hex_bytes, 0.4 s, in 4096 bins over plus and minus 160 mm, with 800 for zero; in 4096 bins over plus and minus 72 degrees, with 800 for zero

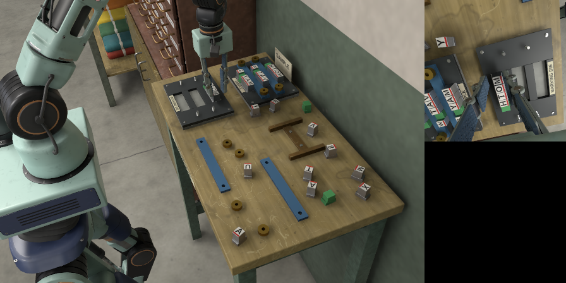R -51 694 984, -1 100 0, -94 -1 -34, 30. Base. Camera 1622, -6 68 73, 100 9 0

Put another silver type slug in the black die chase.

9EE5347BC80180372CC88800800800
